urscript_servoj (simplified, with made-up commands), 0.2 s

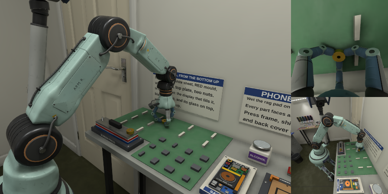R joints -28 25 90 -7 54 -52, 463 248 -6, 1 0 -100, 11 99 0, 26, tips 0 -23 132, 18 10 132, -18 10 132. Torso joints 106. Base. Camera 147 -530 422, 25 91 -33, 96 -27 0
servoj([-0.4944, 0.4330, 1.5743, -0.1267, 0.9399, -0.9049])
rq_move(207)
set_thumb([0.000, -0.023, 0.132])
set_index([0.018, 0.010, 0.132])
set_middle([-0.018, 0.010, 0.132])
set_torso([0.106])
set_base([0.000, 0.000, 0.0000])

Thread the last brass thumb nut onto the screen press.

servoj([-0.4981, 0.4158, 1.5691, -0.1256, 0.9621, -0.9129])
rq_move(235)
set_thumb([0.000, -0.020, 0.130])
set_index([0.014, 0.008, 0.130])
set_middle([-0.014, 0.008, 0.130])
